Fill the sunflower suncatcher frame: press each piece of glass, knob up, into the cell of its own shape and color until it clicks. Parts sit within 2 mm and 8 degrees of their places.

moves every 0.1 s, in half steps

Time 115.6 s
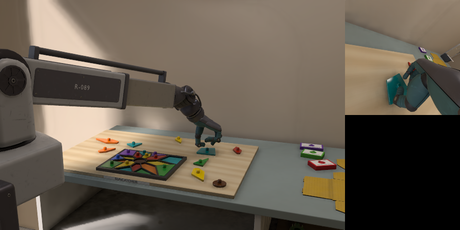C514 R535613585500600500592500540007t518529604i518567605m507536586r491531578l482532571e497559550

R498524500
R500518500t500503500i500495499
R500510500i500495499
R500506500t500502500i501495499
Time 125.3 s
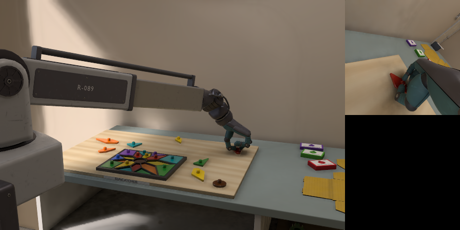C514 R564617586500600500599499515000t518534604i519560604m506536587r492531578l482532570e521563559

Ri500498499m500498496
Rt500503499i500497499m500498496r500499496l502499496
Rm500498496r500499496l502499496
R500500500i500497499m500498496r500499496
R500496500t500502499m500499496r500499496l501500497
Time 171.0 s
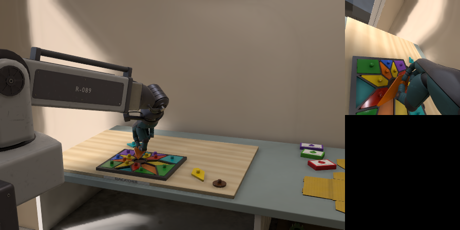C514 R476606556501600502461499592000t517536604i519558604m507533576r492529569l483530561e477551511

R536508446496444500500
R529506458496454500500
R523506469496466500500
R512512483496480500500
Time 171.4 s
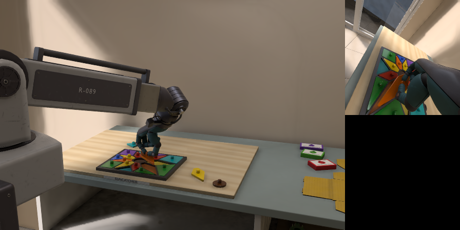C514 R483607544501600502428500569000t517536604i519558604m507533576r492529569l483530561e489552509

R507518491498490500500
R504518498498496500500
R500514500
R500510502
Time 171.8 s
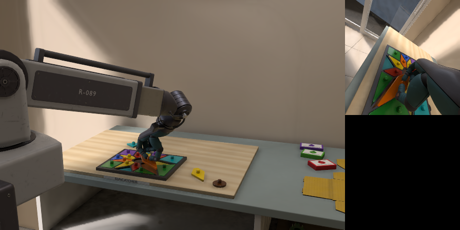C514 R484611543501600501425500566000t517536604i519558604m507533576r492529569l483530561e490555509

R500508502
hold
hold
R502500500
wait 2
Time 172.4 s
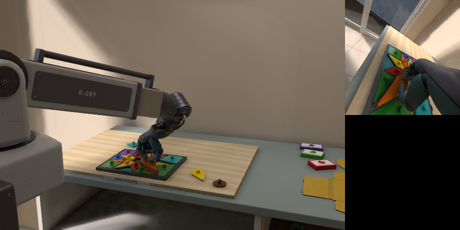C514 R484612543501600500425500566000t517536604i519558604m507533576r492529569l483530561e490556510

R500506502
R500510502500498502500
R500512500
R502512500
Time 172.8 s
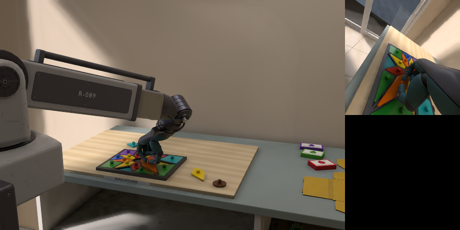C514 R484614543500600501424500565000t517536604i519558604m507533576r492529569l483530561e491557510

R502512500
R500512502
R500514502
R502516500
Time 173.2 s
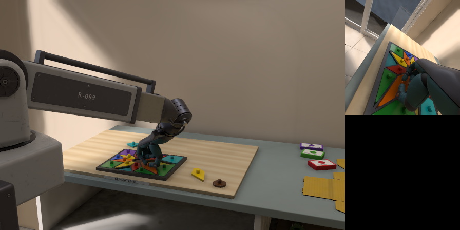C514 R484616543500600501424500565000t517536603i519558603m507533576r492529569l483530561e491560510

R502518500
R502522500
R502522500
hold
hold
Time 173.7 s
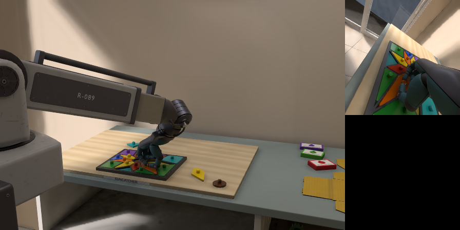C514 R484617543500600501424500565000t517537602i519559602m507533576r492529569l483530561e491561510

R500508500
R500498500
R500490500
R502486500
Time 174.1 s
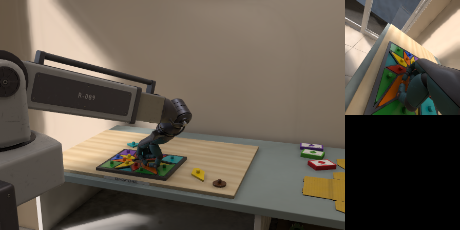C514 R484616543500600500424500565000t517536604i519559604m507533576r492529569l483530561e491560510

hold
R502496500t500502499i500496499
hold
Rt500503499
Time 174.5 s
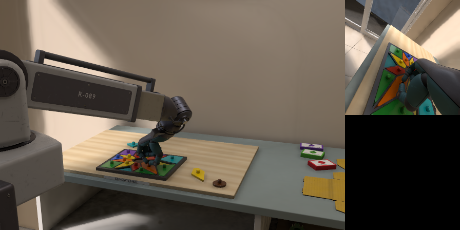C514 R484615543500600501424500565000t517537604i519557604m507533576r492529569l483530561e491558510

R502500500t500502499i500498499
R502490500t500501499i500499499r500500499
R504478500500502500500t500499500i500501500r500500499l500500499
R516472496500510500500t500496501i499504501m500501503r500500503l500500502
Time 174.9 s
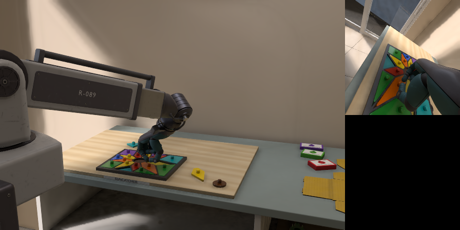C514 R485611543500600501425500566000t517537603i519557603m507533576r492529569l483530561e491556510

R533472492500520500500t500493501i499507502m500500505r500500504
R559478487500536500500t500491501i498509502m500500506r499501507l500501508
R580484481500550500500t500493500i499508501m500501505r499502505
R596492475500560500500t500497500r499501503
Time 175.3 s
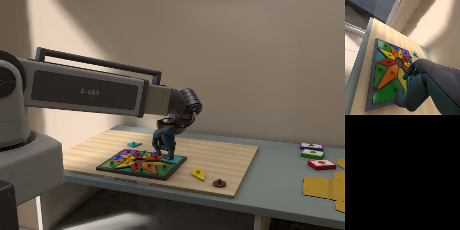C514 R498607539500600501448499585007t517528604i518566605m507533583r491531576l483531568e496552503

R605498472498564498500m500501502r500501502
R602502472498562498500m499501502l500501502
R590506478500556498500m499501502
R570508482500544498500m500501502l500501502
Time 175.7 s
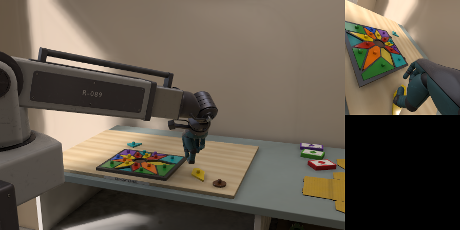C514 R516607534500600500485500599008t517528604i518568605m506534585r491531578l482532569e504552493

R551512488500532498500m500502502
R531516492500520498500
R516520496500510498500
R506518499
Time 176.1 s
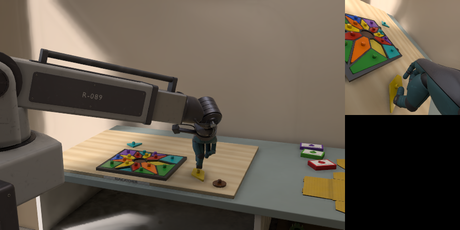C514 R524610532500600500501500600009t517528604i518568605m506536587r491532578l482532570e507555491

R502516502
R500512502
R500508500
hold
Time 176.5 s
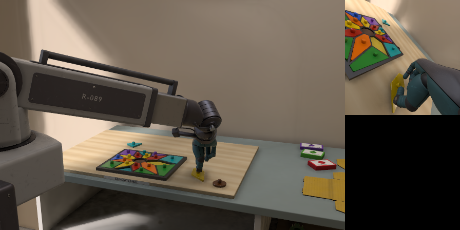C514 R524613532501600500501500600009t517528604i518568605m506536587r491532578l482532570e507557491

hold
hold
R502512502t500503500i500497500
R504522500t500505500i500495500
R502524500
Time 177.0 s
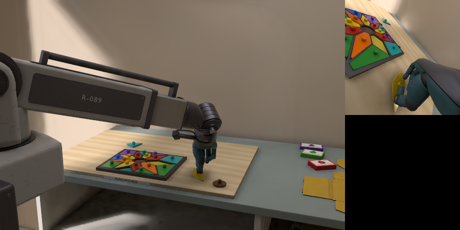C514 R524615532501600500501500600006t517530604i518566605m506536587r491532578l482532570e507559491

R500518500i501495499
R500510502i501495499
R502506502t501501500i501495499
Rt500502500i500496500
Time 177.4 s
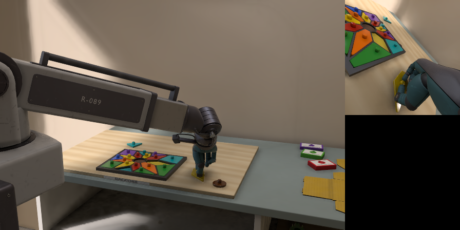C514 R524617532501600500501500600000t518534604i519559604m506536587r491532578l482532570e507561491

Rt500499500i499500500
Rt500501499i500498499m500499498r500499498l500500499
Rt500502499m500498496r500499496l501499497
Rt500503499i500497499m500498496l501499496
Rm500498496r500499496l501499496
R500502500m500498496r500499496l501500497
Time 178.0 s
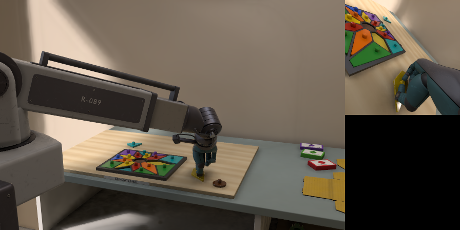C514 R525618532501600500501500600000t518535603i519558603m506535583r492531575l483531566e507561491

R500498502m500499496r500499496l501500497
R502492502m500499496r500499496l501500497
R502488502i501496498r500499496
R500486500m500500497r500500496
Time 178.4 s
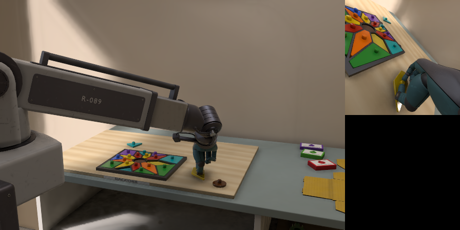C514 R525616532501600500501500600000t517535604i519558604m507533578r492529570l483531562e507560491

R500488500
R500492500
hold
hold
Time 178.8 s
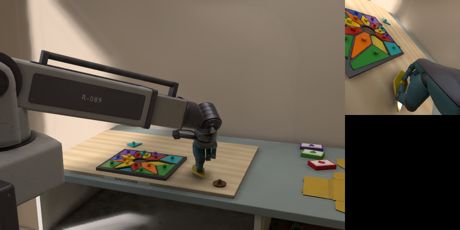C514 R524614532501600500501500600000t517535604i519558604m507533576r492529569l483531561e507558491

hold
hold
R498490504498498500500
R493480507498492500500
R483474512500484500500
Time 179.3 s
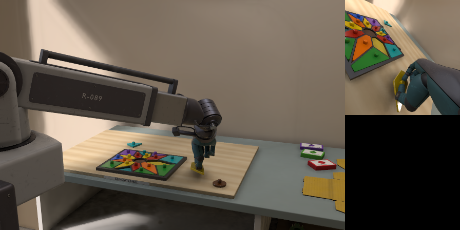C514 R523612533501600499497501600000t517535604i519558604m507533576r492529569l483531561e507556491

R472474519502474500500
R459476529500462500500
R448480534500454500500
R442486539500446502500
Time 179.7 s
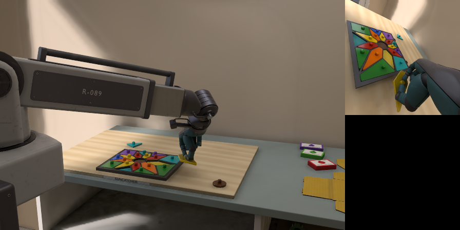C514 R515607538502600500473500596000t517535604i519558604m507533576r492529569l483531561e505552497

R438494541500444502500
R436500542500442502500
R436504542500442502500
R442506539500446502500
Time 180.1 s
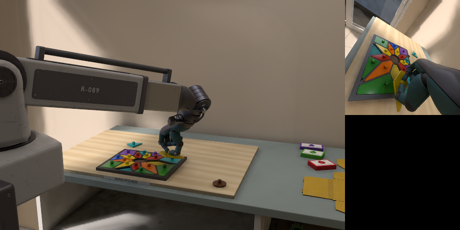C514 R500607547502600500432501573000t517535604i519558604m507533576r492529569l483531561e503552511

R448508534498454502500
R461506525498464500500
R472506519500474500500
R483508512500484502500
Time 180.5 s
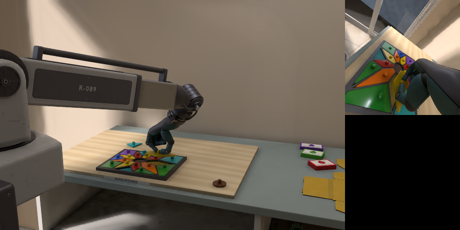C514 R492608553502600500416501554000t517535604i519558604m507533576r492529569l483531561e500553522

R493512507500492502500
R498514502
R500514500
R500512500
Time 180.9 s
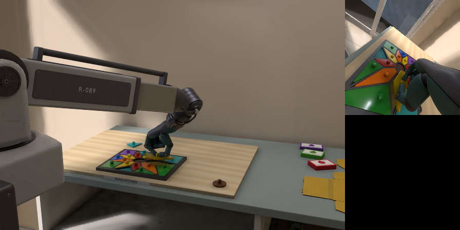C514 R491611553501600500415501552000t517535604i519558604m507533576r492529569l483531561e499555523

R502508502
hold
hold
R500500500
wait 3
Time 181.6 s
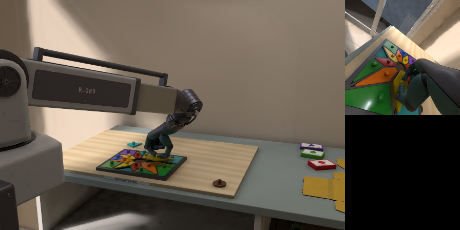C514 R491612553501600500415501553000t517535604i519558604m507533576r492529569l483531561e499556523

R502504500
R502510500500498502500
R502512500
R502512500
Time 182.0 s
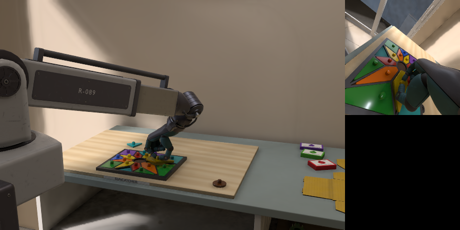C514 R491613553500600500414500552000t517535604i519558604m507533576r492529569l483531561e500558523

R500512500
R500512500
R502514500
R502516500
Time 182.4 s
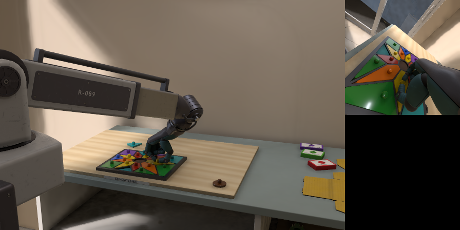C514 R491616553500600500414500552000t517535603i519558603m507533576r492529569l483531561e500560523

R502518500
R502522500
R502522500
R502520500500500500500
hold
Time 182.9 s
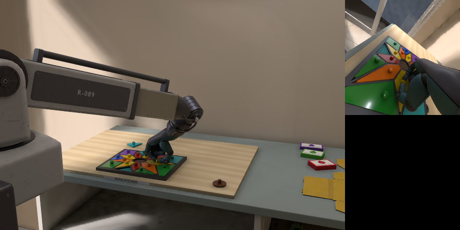C514 R491617553500600501415500552000t517536602i519559602m507533576r492529569l483531561e500561524

hold
R502508500
R502498500
R502490500
R502486500
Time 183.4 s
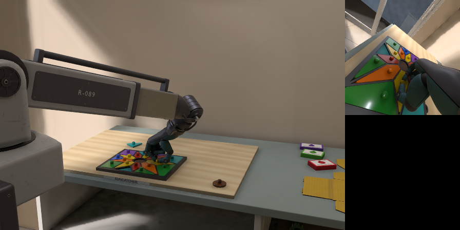C514 R491616553500600500415500552000t517536603i519559604m507533576r492529569l483531561e500560523

R502488500
Rt500503499r500500498
Ri500497499
hold
R500500500
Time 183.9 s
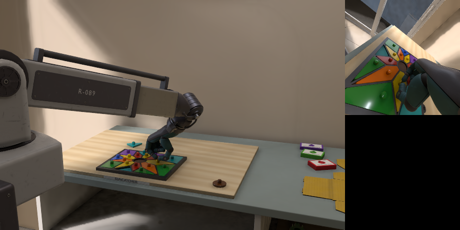C514 R491614553500600501415500552000t517538603i519556603m507533576r492529569l483531561e500559523

R500490502t501500500i500499500r500500499
R504478500500502500500t500499500i500501500r500500501
R513472490500508500500t500495502i499506502m500501503r500501503l500500502
R526472479500516500500t500492501i499509502m500500506r499501506l499501506
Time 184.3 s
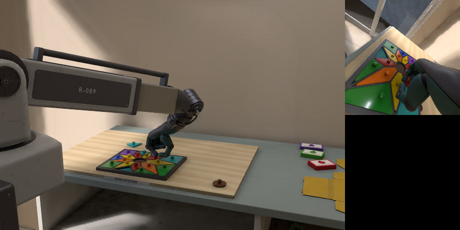C514 R492611552501600501416500554000t518537603i519557603m507533576r492530570l483531562e500556522

R544478465500528500500t500491501i499511502m500501506r499501506
R561484453500538500500t500493501i499508501m500501505l500501506
R574490441500544500500t500497501r500501503
R579494437500550500500m500501503l500501502
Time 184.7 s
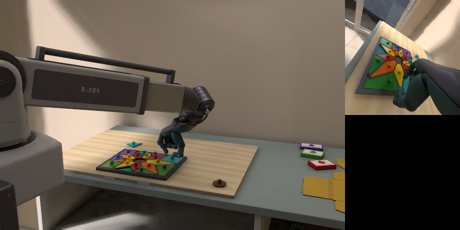C514 R502607544500600501430500571008t518528604i518567605m507534583r491531576l482532568e507552508

R583496434498552500500m500501503l500501502
R583500432498552500500m500501503
R583504432500552498500m500501502l500500502
R581506434500552498500
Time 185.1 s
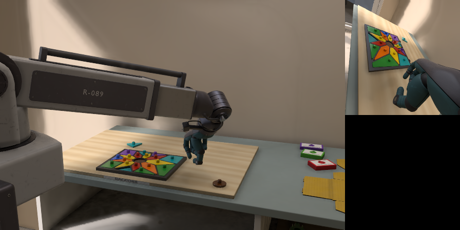C514 R522606527500600501466499594009t518528605i518568605m507535586r492531578l482532570e514552489

R576506439498548498500
R568508446498542498500
R554510460498534498500
R539510471498524498500
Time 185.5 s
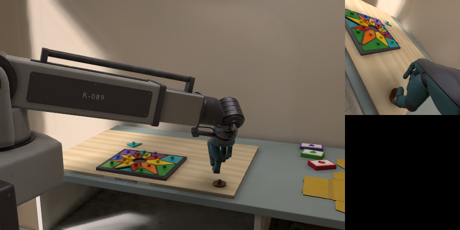C514 R536608515500600500497500600009t518528605i518568605m507536587r492531578l482532570e518553477

R522514485500514498500
R511520493500506498500
R504518498
R502516500
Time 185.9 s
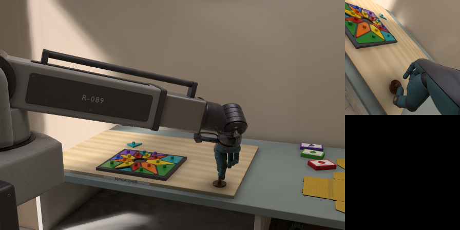C514 R539611513501600500504500600009t518528605i518568605m507536587r492531578l482532570e519556475

R500512502
R500508502
hold
hold
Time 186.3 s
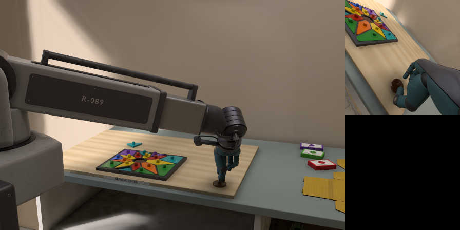C514 R539613513501600500504500600009t518528605i518568605m507536587r492531578l482532570e519557475

hold
hold
hold
R500500504
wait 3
R500512500t500504499i500497500
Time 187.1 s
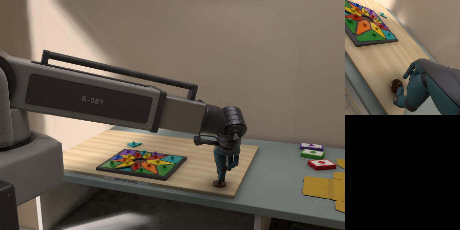C514 R539613513501600500504500600009t518528605i518568605m507536587r492531578l482532570e519557476

R500522500t500505500i500496500
R500524500i500496500
R500520502t500503500i501495500
R500512502i501495499
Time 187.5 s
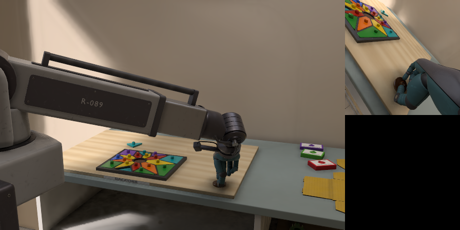C514 R539617513501600500504500600002t518533604i518563605m507536587r492531578l482532570e519561475

Ri501495499
Rt500497500i500496500
Rt500496500i500496499
Rt500499500i499500500
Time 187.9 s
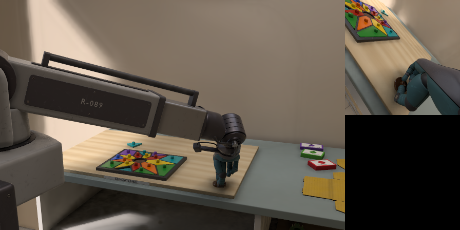C514 R539618513501600500504500600000t517531603i519557603m507536587r492531578l482532570e519561476

Rt500504499i500499499m500500498r500499498l501500499
Ri500498499m500498496r500499496l501499497
Rm500498496l501499496
R502500502m500498496r500499496l501499496
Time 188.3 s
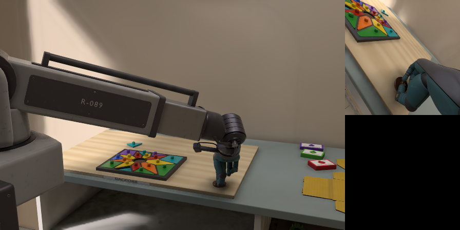C514 R539618513501600500504500600000t517534603i519557603m507534583r492531575l482531567e519561476

R502498502t500502499m500498496r500499496l501499496
R502492502m500499496r500499496l501500497
R500486502m500499496r500499496l501500498
R500486502t500500499r500500496
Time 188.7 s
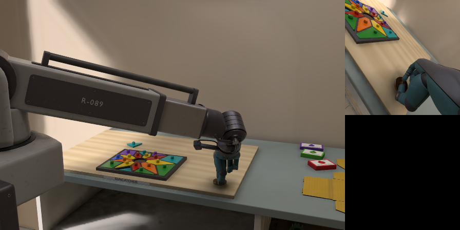C514 R539615513501600500504500600000t517535604i519558604m507533578r492529571l483531563e519560476

R500488500m500500498
Rm500501500r500500498
hold
hold
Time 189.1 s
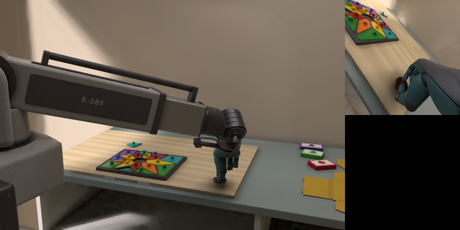C514 R539614513501600500504500600000t517534604i519558603m507533578r492530570l483530562e519558475

R496490504500504500500
R489478509500510500500
R476474519500518500500
R465474530500530500500
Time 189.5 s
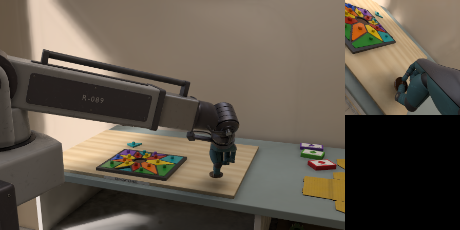C514 R536610516501600500514500599000t517534604i519558604m507533578r492530570l483530562e514555477

R451476546500544500500
R438478557500554500500
R431484568500560500500
R428490575500564500500
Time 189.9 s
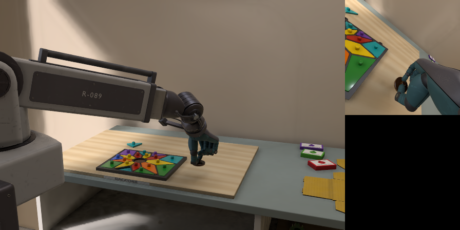C514 R522606528501600500552500585000t517534604i519558604m507533578r492530570l483530562e494551486

R427496581500566500500
R425498581502566500500t500502499i501496498
R416500572502566500500m500500499
R404502561502566500500t500503499m500500498r500500498l501501500
